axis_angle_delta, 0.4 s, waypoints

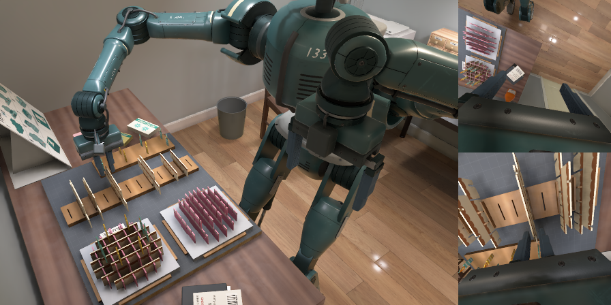R 502 -304 81, 0 0 -100, 99 -16 0, 18. L 395 284 383, 0 0 -100, 0 100 0, 110. Base. Camera 778 477 771, -53 -56 -64, -73 69 0

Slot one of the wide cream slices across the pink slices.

right position: 0.0 0.0 0.0; rotation: 0.32 -0.87 -0.37 0.1; gripper: 0.0
left position: 0.0 0.0 0.0
base: 0.0 0.0 0.0
